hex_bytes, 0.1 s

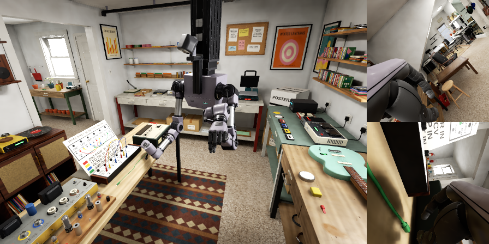R -343 814 1380, 16 62 77, -84 -32 44, 9, tips 15 29 124, 22 63 126, 5 43 74, -11 40 66, -27 38 60. L 120 423 682, -10 88 -47, 32 47 82, 7, tips 15 -31 124, 22 -62 125, 5 -43 74, -11 -40 66, -27 -37 59. Base. Camera 1678, -1 38 92, 100 3 0

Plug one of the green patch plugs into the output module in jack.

84B7E0847800800800E7C800800800800800800800800800800800800800800800800800800800800800EDB800800800800800800800800800800800800800800800800800800
